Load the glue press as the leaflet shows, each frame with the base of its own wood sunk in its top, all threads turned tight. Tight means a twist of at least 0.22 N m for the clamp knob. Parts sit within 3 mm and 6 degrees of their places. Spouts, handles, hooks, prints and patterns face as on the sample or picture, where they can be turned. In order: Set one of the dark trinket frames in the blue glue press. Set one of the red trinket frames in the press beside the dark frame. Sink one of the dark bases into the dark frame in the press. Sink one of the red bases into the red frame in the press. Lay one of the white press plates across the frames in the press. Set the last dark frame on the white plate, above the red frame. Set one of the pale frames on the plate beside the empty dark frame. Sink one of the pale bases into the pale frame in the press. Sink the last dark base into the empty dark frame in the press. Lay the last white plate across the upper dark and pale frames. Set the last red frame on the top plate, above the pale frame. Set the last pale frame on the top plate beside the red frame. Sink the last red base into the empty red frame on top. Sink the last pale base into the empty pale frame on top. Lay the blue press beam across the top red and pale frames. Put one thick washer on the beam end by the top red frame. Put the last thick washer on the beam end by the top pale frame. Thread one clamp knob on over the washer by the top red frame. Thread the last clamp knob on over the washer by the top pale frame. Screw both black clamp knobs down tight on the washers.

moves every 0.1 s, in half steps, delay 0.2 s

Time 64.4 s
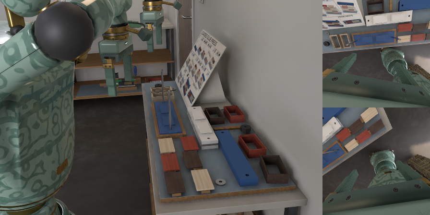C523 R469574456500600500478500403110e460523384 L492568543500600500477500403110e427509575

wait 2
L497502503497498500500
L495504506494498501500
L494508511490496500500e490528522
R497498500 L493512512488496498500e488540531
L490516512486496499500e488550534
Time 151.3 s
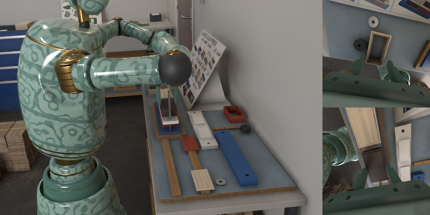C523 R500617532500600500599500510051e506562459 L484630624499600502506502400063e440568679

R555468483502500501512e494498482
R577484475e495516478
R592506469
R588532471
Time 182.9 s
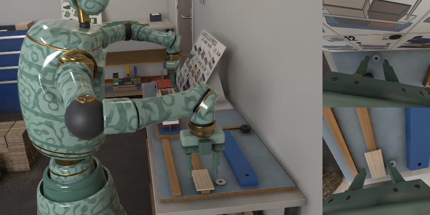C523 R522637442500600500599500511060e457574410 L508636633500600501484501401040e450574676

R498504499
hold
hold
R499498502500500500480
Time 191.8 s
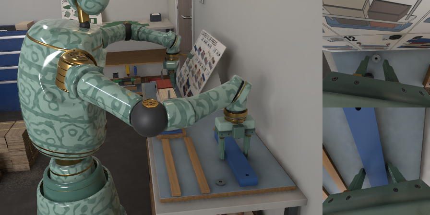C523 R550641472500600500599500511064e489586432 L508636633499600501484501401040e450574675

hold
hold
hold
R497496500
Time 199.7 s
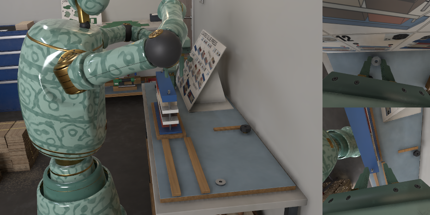C523 R508591517500600501599500511041e497552444 L508637632499600501484501401027e451574676

R530542406 L482426429
R531542404 L481430421
R531540407 L481432421
R530540406 L480430420500500500500
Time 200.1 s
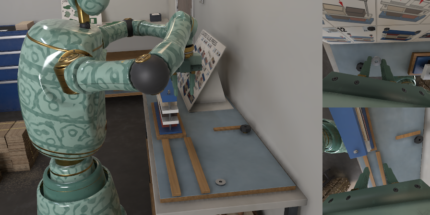C523 R516602494500600501599500511041e487562429 L505619617499600501484501401027e457566672

R530540406 L479430421
R531540404 L480430420
R531540407 L481432421
R531540407 L481430421
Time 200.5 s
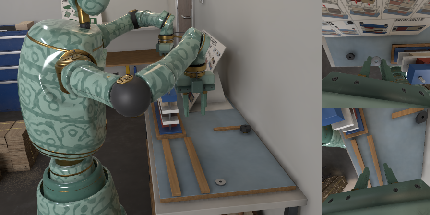C523 R523611473500600501599500511041e476569419 L501603599500600501484501401027e467553663

R530540409498500499500 L482432424
R530540409 L483440432
R529542410 L485452442
R525554428 L492480465
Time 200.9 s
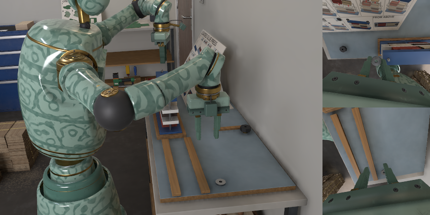C523 R529619455500600500599500511041e469573415 L497590584500600501484501401027e473539650

R519566448 L496504486
R511558473 L498510499
R503542493498500499500 L500506500
R500524500
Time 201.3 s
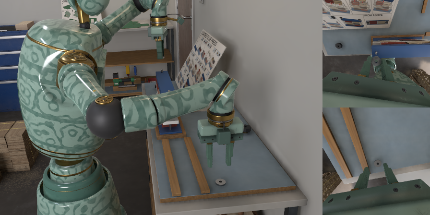C523 R534631441499600500599501511041e467577414 L496587578500600501484501401027e475537647

hold
R499502502
R499500502
hold
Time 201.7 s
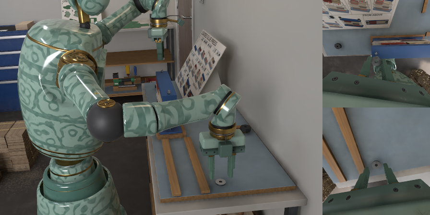C523 R535636440500600500599500511041e467578414 L496587577500600501484501401027e475537647

hold
L499512502
L499526502
L500536503
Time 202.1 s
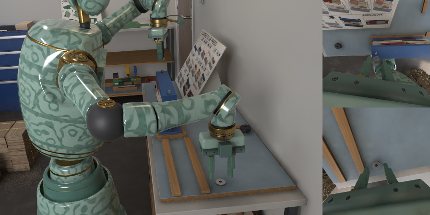C523 R535636440500600500599500511041e467578414 L496589578500600501484501401027e475538647

L500542503
L500534500
L500522500
L499512502
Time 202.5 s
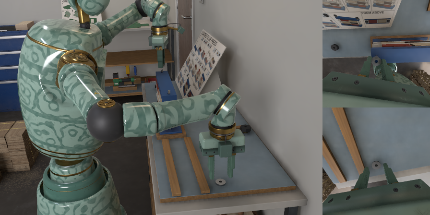C523 R535636440500600500599500511041e467578414 L496597578500600501484501401027e477543648

L499508502
hold
L500502500
hold
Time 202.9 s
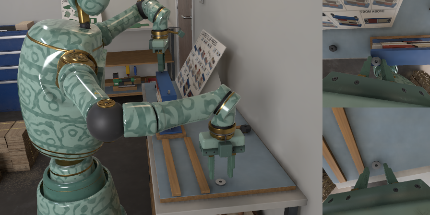C523 R535636440500600500599500511041e467578414 L496599578500600501484501401027e478544648

hold
hold
L498504499
L498508499
L500508500
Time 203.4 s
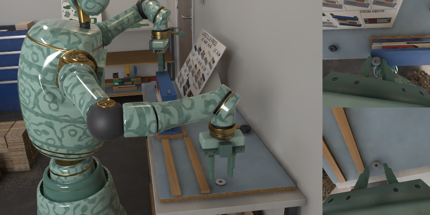C523 R535636440500600500599500511041e467578414 L496600578500600501484501401027e478545648

L500508500
hold
L499504502
hold
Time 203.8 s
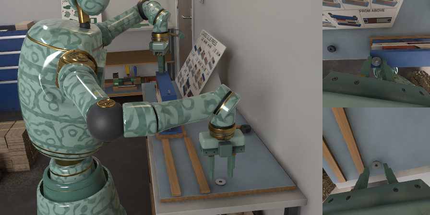C523 R535636440500600500599500511041e467578414 L496601578500600501484501401027e478546648

hold
R500508500 L500504500500500500511
R500516500
R502520501
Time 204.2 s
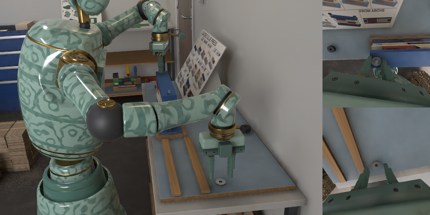C523 R535637440500600500599500511041e467578414 L497602578500600501484501401038e478546648

R500520500
R500514500
R499506502 L497498500
L497488500
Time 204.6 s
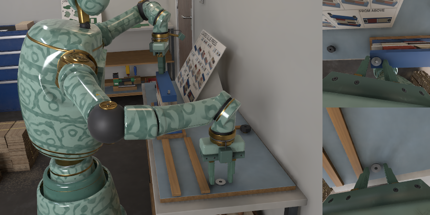C523 R535641440500600500599500511041e467579414 L497602578500600500484500401038e478546648

R498500499500500500483 L497474503
L498458519
L496456540499502502500
L491488565499504502500
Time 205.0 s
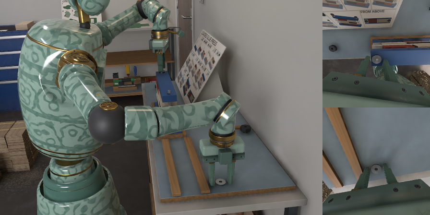C523 R535641440500600500599500511027e467579414 L496595581500600500484500401038e476543649

L489524586500504500509e452540569
R499498502500500500496 L489542596e445554574
R499496502 L489542594e438554568
R500486500 L490542592503502500500
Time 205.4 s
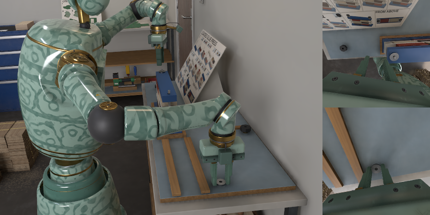C523 R535641441500600500599500511027e467580414 L494600600499600499482499402047e465549663

R497470503 L489542594503504500500
R491450518 L489542596
R484434536 L489542594
R475434557 L491550591503502500500
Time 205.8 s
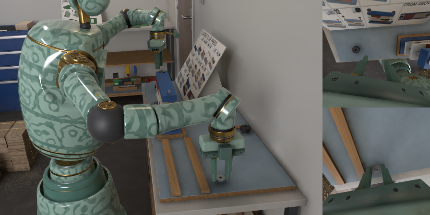C523 R534633443500600500599500511027e467578414 L492610621499600500480500402047e449560676

R467442573 L492556581501504498500
R465446582 L494568562
R462446585 L496576540501502498500
R462446585 L498562522
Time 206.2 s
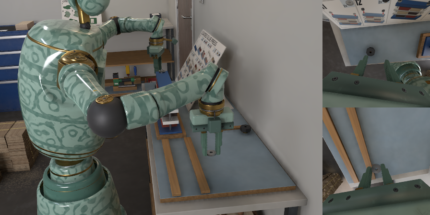C523 R526620459501600499599499511027e468575414 L490624637499600500478500402047e434569681

R464446584 L499540507
R461446584 L500522500500500500500
R462448582e540462530
R462446585 L498500499
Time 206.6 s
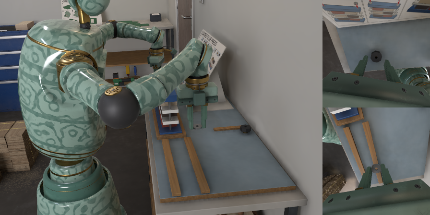C523 R519610475501600499599499511027e475570418 L490632638499600501478501403047e432572681

R462446585
R462448585
R464446584
R462444582
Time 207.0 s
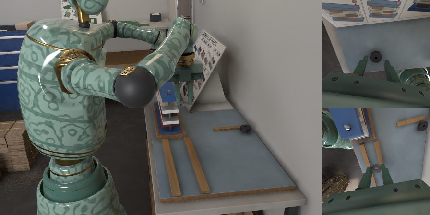C523 R511598493501600499599500511027e485560427 L490632638499600501478501403047e432571681

R462446582
R467456573
R472468560
R482490535
